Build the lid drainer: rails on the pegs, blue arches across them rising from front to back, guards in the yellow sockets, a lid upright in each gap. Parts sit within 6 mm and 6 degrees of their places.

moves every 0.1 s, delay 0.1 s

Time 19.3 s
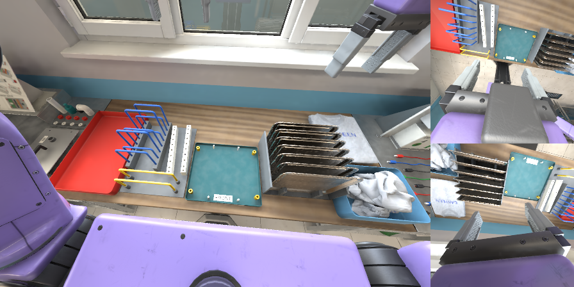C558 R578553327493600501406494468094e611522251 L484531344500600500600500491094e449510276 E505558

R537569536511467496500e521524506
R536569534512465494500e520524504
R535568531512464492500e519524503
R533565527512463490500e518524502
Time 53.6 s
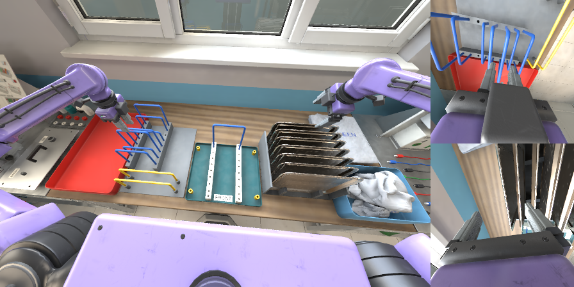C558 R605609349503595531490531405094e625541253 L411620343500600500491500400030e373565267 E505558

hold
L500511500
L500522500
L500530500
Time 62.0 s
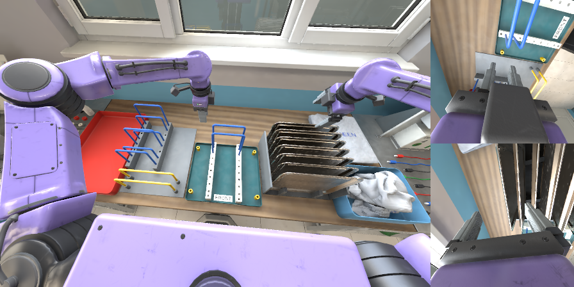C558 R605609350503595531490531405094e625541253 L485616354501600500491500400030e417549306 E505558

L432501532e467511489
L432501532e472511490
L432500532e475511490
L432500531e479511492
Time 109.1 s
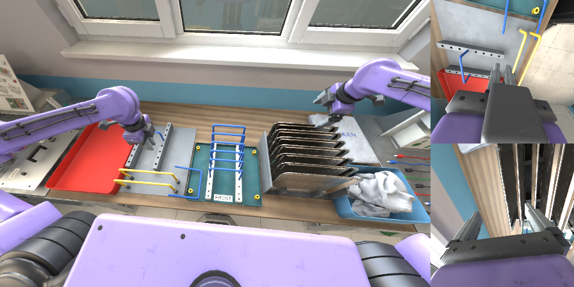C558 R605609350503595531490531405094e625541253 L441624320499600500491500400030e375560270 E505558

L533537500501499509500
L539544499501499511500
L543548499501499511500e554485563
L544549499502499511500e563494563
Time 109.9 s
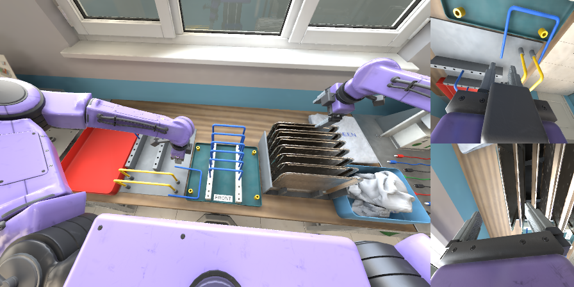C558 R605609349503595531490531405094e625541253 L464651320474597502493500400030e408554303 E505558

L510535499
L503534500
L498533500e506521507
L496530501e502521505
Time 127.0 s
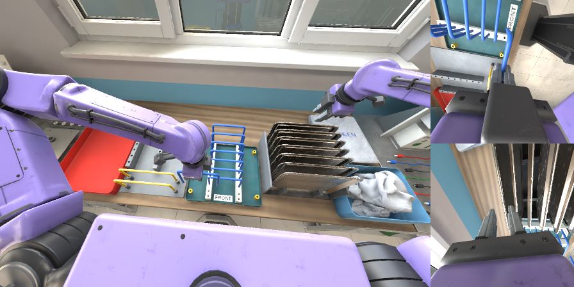C558 R605609348503595530491530405028e621536252 L493623290499600500491500400008e418540302 E505558

L555522494
L539525496
L525529497
L513532499
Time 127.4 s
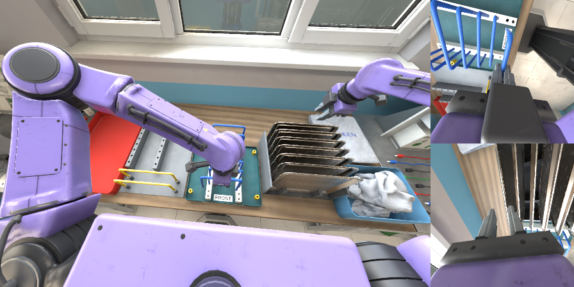C558 R605609349503595531491531405028e621536253 L509631289499600500491500400008e436543308 E505558

L506532500e516519508
L502526501
L501519501
L501512500
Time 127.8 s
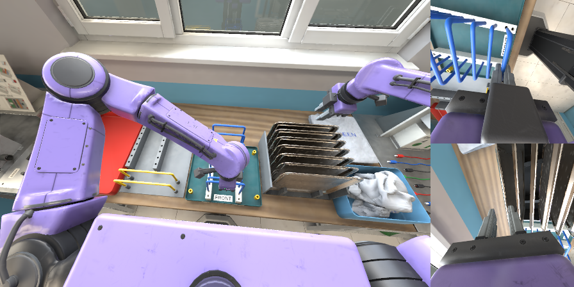C558 R605609349503595531491531405028e622535252 L512640288500600500491500400008e440548310 E505558

L500509500
L500506500
L500505500
hold
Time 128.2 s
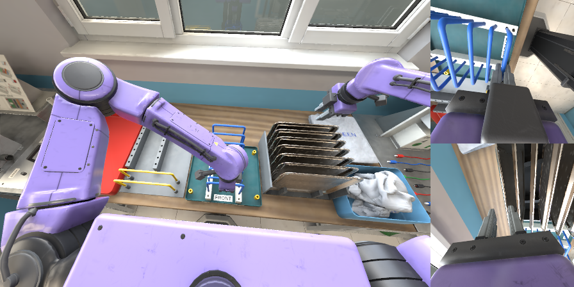C558 R605609349503595531491531405028e622536252 L512643288500600500491500400008e440549310 E505558

hold
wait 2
L499501499
L499503499500501500500
L499506500
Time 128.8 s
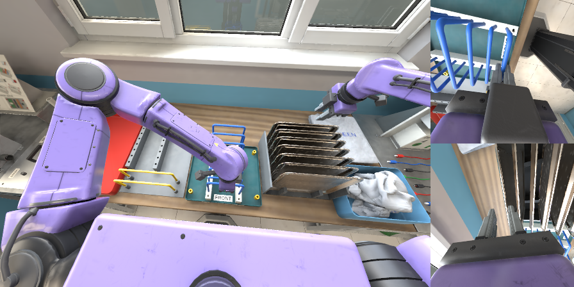C558 R605609349503595531491531405028e622536253 L512644288500600500491500400008e441550311 E505558

L500507500
L500508500
L500509500
hold
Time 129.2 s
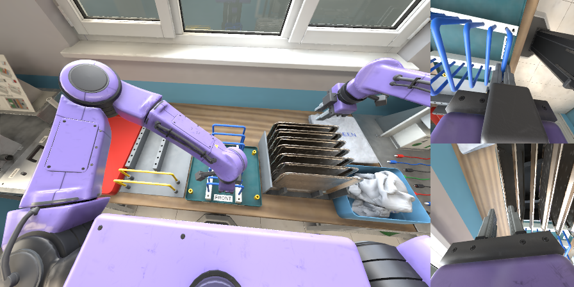C558 R605609349503595531491531405028e622536252 L512646288500600500490500400008e442551311 E505558

hold
hold
hold
L500509500e502508502
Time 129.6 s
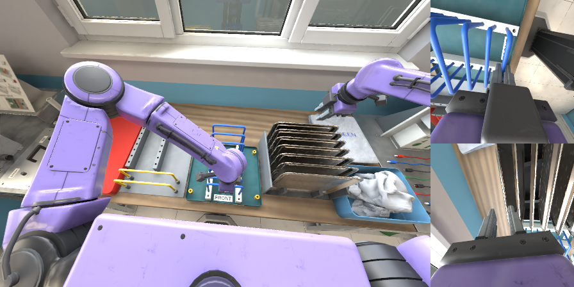C558 R605609349503595531491531405028e622536252 L512648288500600500490500400008e442552311 E505558

L500517500e504513504
L500523500e507516504
L500523500e506515504
L499518500
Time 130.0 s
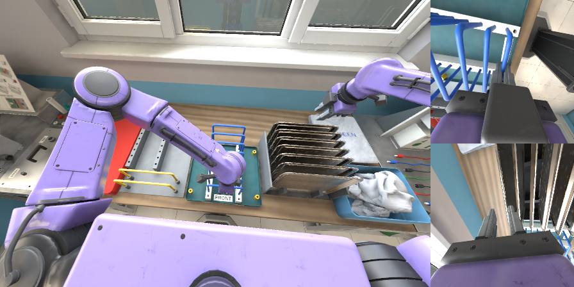C558 R605609349503595531491531405028e622535252 L512654288500600500490500400008e444556312 E505558

L499512499501500500514
hold
L500503499
L500501500
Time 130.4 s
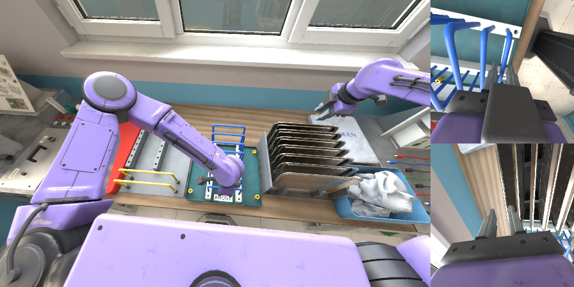C558 R605609349503595531491531405028e622536253 L512657288500600501490501400022e445557313 E505558

L500498501
L500488501
L499475501
L492464501e482479494
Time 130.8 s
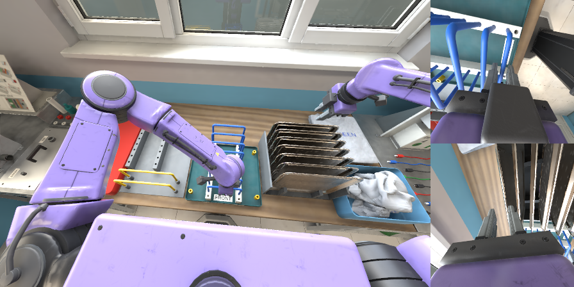C558 R605609349503595531491531405028e622536252 L512654288500600501490501400022e444555312 E505558

L482460502499500500508e470477492
L465468506498500500500e452483491
L449480510496500500500e435493489
L436491513495500501500e425500484
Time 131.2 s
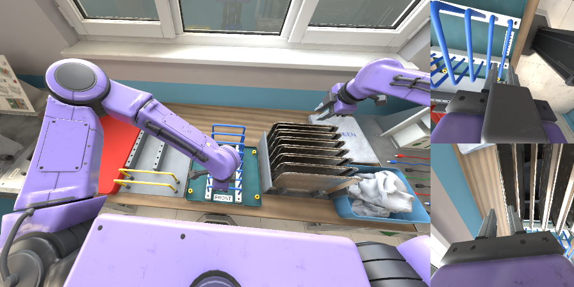C558 R605609349503595531491531405028e621536253 L503643290501600499490500400022e430549310 E505558

L429497514494500501500e419506477
L426499514495500501500e418509468
L425500513495500501500e418513459
L425500513495499501500e421517450
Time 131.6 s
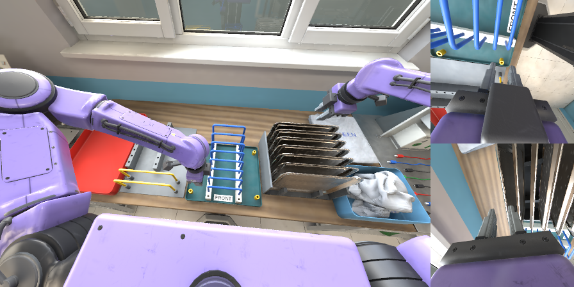C558 R606609349503595531491531405028e622536252 L481642295500600494490494401030e404552301 E505558

L425501513495499501500e428521443
L425501513495500502500e434525438
L425501513495500502500
L424501513495500502500
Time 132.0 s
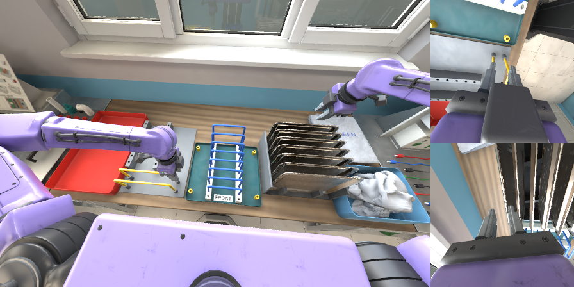C558 R606609349503595531491531405028e622536252 L457642300500599489491489401030e382559282 E505558

L425501513495500502500
L429501512495500501500
L435502510495500501500
L449505508496500501500
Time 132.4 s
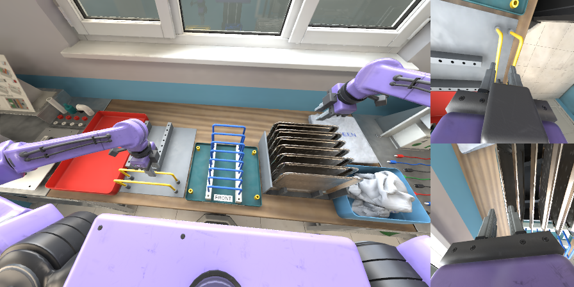C558 R606609349503595531491531405028e622536253 L435642304500599484491484402030e371571261 E505558

L464508506
L480508503
L490505502499500502500
hold
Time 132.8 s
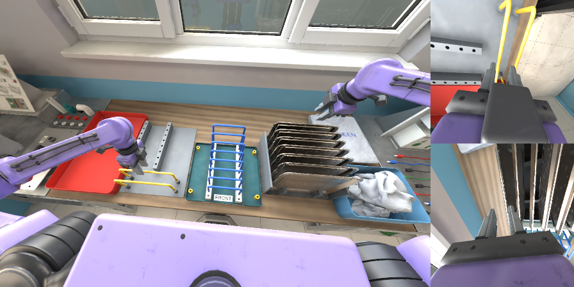C558 R606609349503595531491531405028e622536252 L426644305499598481491481402030e369575255 E505558

hold
hold
L500511500
L500522500
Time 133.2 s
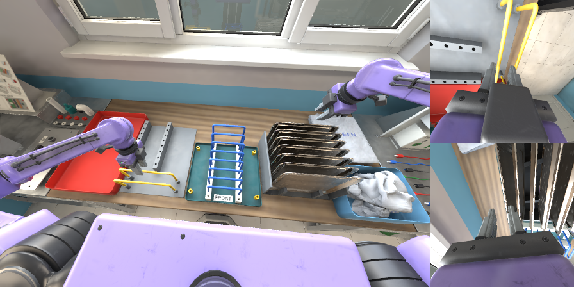C558 R606609349503595531491531405028e622536253 L425645305498598481492481402030e370575256 E505558

L500531500
L500531500500501500490
L500524500
L500514500
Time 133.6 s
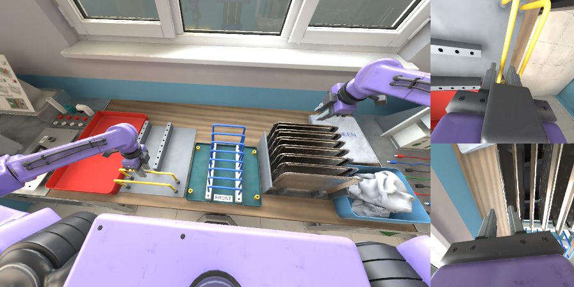C558 R606609349503595531491531405028e622536252 L425654305498598481491480402020e370573259 E505558

L500506500
hold
hold
L500500500500500500480
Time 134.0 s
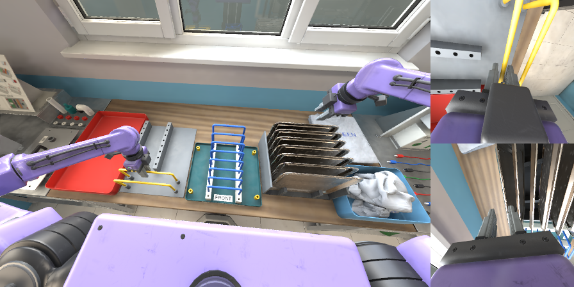C558 R606609349503595531491531405028e622536253 L425656305498598481491481402020e370573260 E505558

hold
hold
hold
L500498499
L500488499
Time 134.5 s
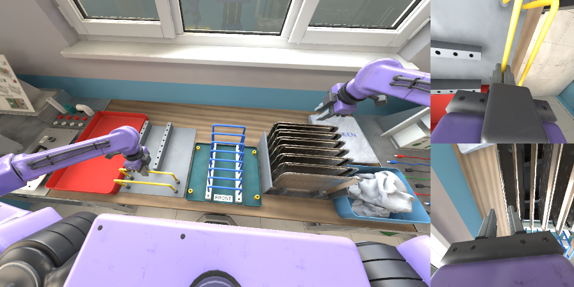C558 R606609349503595531491531405028e622536252 L425656305498598481491481402008e370573260 E505558

L500475500
L501461500
L503452500500499500500
L512450500500495500500
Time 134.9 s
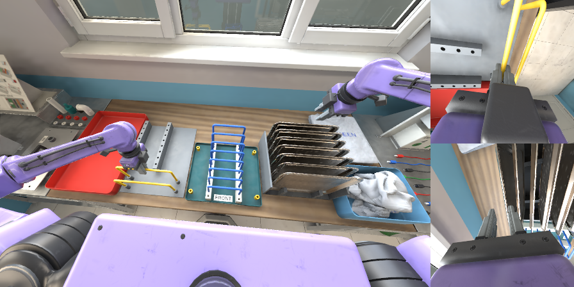C558 R606609349503595531491531405028e622536253 L425646305498598481491481402008e370575256 E505558

L523451502500491500500
L537453503499485500500
L548453504499481500500
L555452504499478500500e517456538
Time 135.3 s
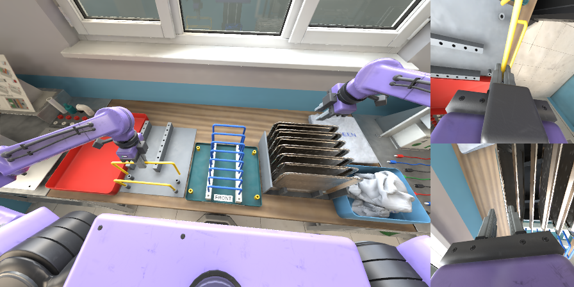C558 R606609349503595531491531405028e622536253 L435630306500598481504481402008e372567262 E505558

L558451504500477499500e522455537
L559451504500477499500e526455535
L559452504500477499500
L559452505500477499500
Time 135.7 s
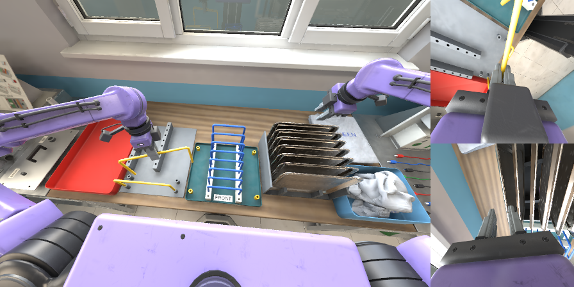C558 R606609349503595531491531405028e622535253 L453615307505598482529481406008e379553274 E505558

L559452506500476499500
L561453506500476499500
L562456505500476499500
L566461505500476499500e548459517
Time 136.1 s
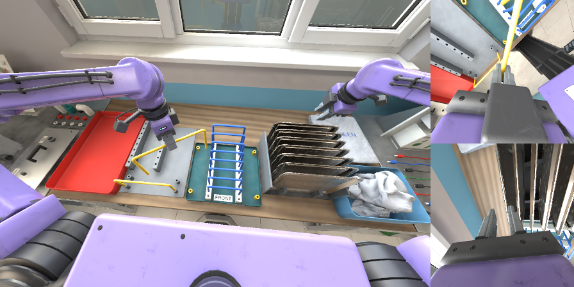C558 R605609349503595531491531405028e622535252 L472600309509598484552481417008e392537281 E505558

L569468505500475499500e552464517
L572477505500475499500e557468517
L575486505500475499500e561471516
L576492505501476499500e564476514
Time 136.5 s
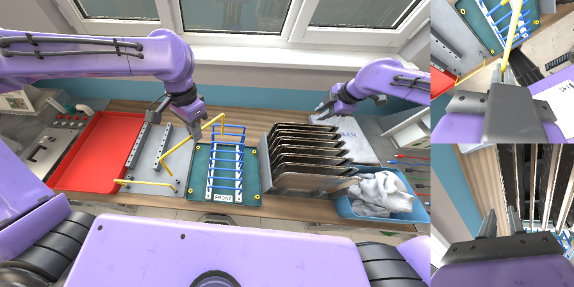C558 R606608349503595531491531405028e622535252 L494591311513598487572481433008e410525286 E505558

L577497505501476499500e566480512
L577499505501477498500e568485509
L577500505501477498500e569489505
L576500505501477498500e570493501
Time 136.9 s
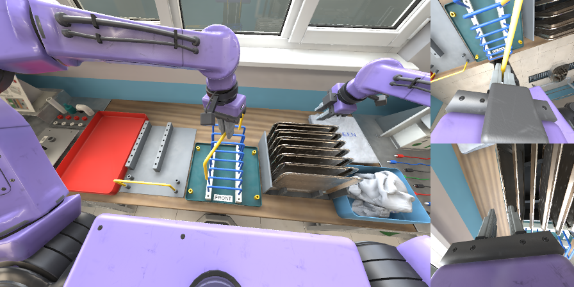C558 R605609349503595531491531405028e622535252 L517591312516598491587482454008e431520289 E505558

L576500505501476499500e571497498
L575501505501476499500
L572504505501477499500
L561512505501480499500
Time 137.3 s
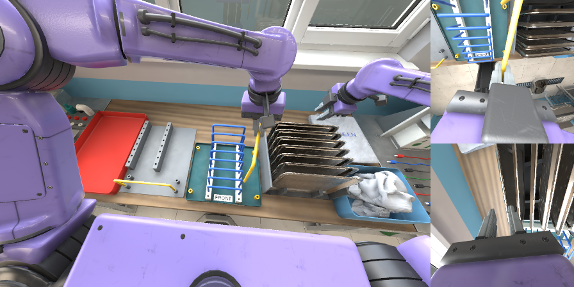C558 R605609349503595531491531405028e622535252 L541591313517598495596482478008e454519288 E505558

L548522504500485499500
L531537503500490498500
L518548502e522519508
L508556502501498499500e516519511
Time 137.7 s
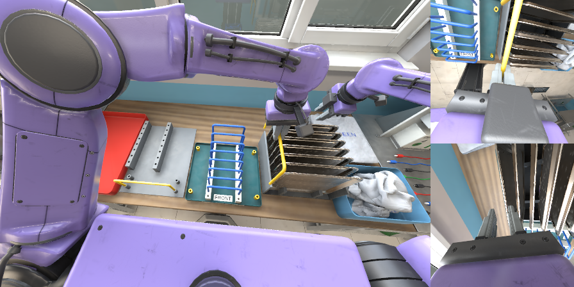C558 R605609349503595531491531405028e621536253 L553600314519598498598481491008e467524288 E505558

L503560502
L501561502
L500561501e510526516
L500558500e508528517
